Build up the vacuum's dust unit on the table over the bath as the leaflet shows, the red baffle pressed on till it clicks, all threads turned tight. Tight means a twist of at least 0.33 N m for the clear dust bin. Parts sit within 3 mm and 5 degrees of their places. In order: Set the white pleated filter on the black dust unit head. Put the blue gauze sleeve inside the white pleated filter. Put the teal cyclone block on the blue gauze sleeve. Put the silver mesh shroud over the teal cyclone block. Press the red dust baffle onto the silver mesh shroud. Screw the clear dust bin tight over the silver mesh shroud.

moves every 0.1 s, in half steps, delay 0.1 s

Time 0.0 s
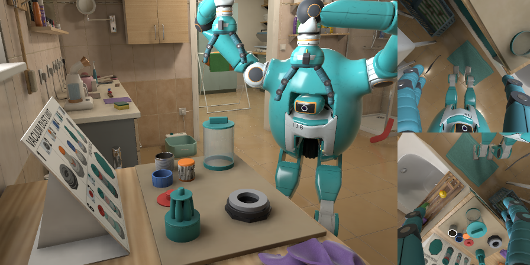C517 R523517540499600500591501459126t500425646i512574647m488574647e508482609 L575542473501600500409501541126t500575645i512426647m488426647e649493472

hold
B502501497
B506503488
B513506476
B520509465
B526511454
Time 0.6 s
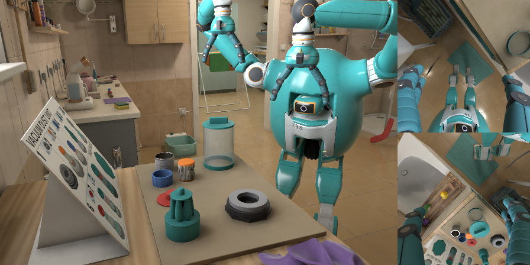C517 R521516541499600499589500454126t500425646i512574647m488574647e509482611 L570541472501600500411501546126t500575645i512426647m488426647e645493469

B531513445
B535515437
B539516430
B541517426
B543517423
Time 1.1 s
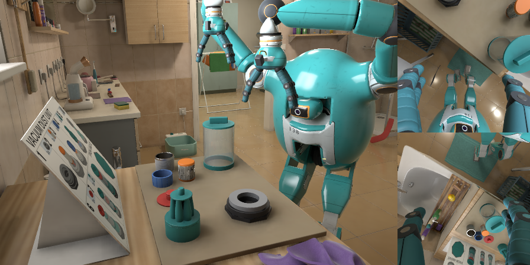C517 R513516545499600500576500435126t500425646i512574647m488574647e516482616 L544542467501600500424501565126t500575645i512426647m488426647e619493448

B544517422
B543517423
B541517427
B538516432
B535514438
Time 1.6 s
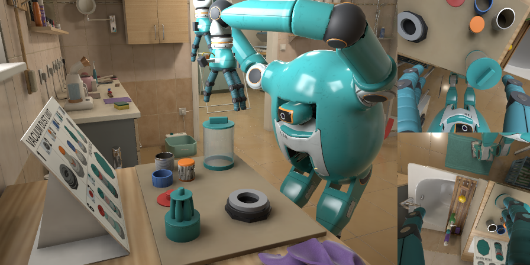C517 R505517553499600500557500418126t500425646i512574647m488574647e528482620 L515542469501600500443501582126t500575645i512426647m488426647e578493430

B530513445
B525511455
B519508466
B512505477
B505503489
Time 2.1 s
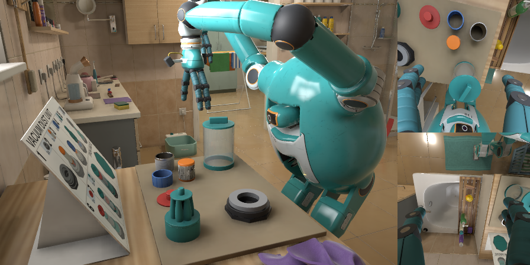C517 R500517560499600500539501408126t500425646i512574647m488574647e536482621 L493542475501600500461501592126t500575645i512426647m488426647e549493425

hold
hold
hold
hold
hold
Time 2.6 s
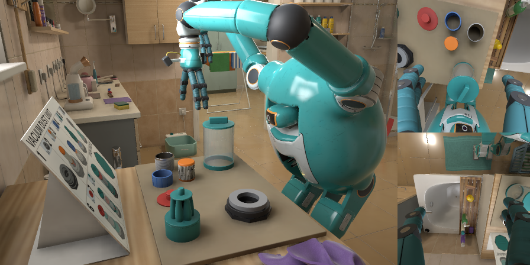C517 R500517560499600500538501408126t500425646i512574647m488574647e537482621 L493542476501600500462501592126t500575645i512426647m488426647e546493425

hold
L495520484500506500500t500498500i500502500m500502500
L489544468500512500500t500490500i500510500m500510500
L485572456500518500500t500488500i500512500m500512500
L484588455501522502500t500489500i500511500m500511500
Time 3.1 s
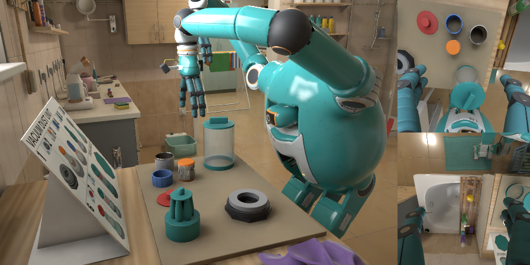C517 R500517560499600500538501408126t500425646i512574647m488574647e537482621 L491548472501600500467501594119t500569646i512433647m488433647e546496423

L484598455501522502500t500492500i500511500m500511500
L486596458500520500500t500494500i500511500m500511500
L490578470500518500500t500495500i500511500m500511500
L494554485498512501500t500494500i500511500m500511500e499522488
L498528494498506501500t500493500i500511500m500511500e499506496
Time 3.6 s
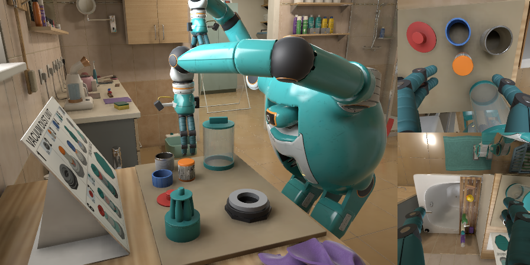C517 R500517560499600500538501408126t500425646i512574647m488574647e537482621 L488571461500600500485500599090t500557646i512449647m488449647e545509414

Lt500492500i500504500m500504500
Lt500492500i500504500m500504500
Lt500491500i500503500m500503500
Lt500499500i500504500m500504500
Lt500490499i500512499m500512499
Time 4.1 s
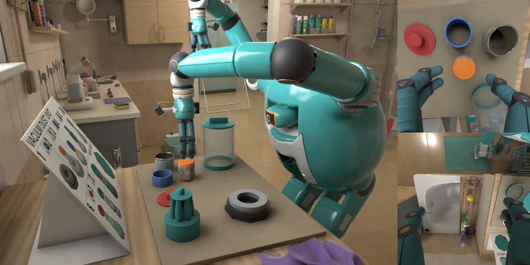C517 R500517560499600500538501408126t500425646i512574647m488574647e537482621 L487574461500600500487500599072t500546646i512457647m488457647e545510413

Lt500498500i500501500m500501500
L500502500t500500499i500499500m500499500
L501514502t500501500i500495500m500495500
L501532504
L501546504
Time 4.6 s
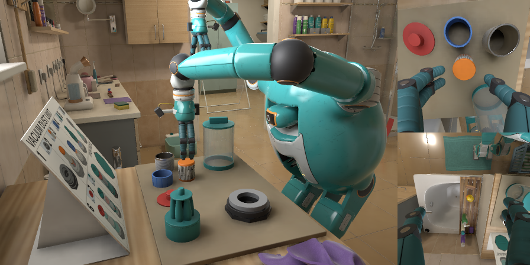C517 R500517560499600500538501408126t500425646i512574647m488574647e537482621 L488576461500600500487500599066t500543645i512460647m488460647e545511413

L501552502
L502542499
L500524500503500500500
hold
L499502498
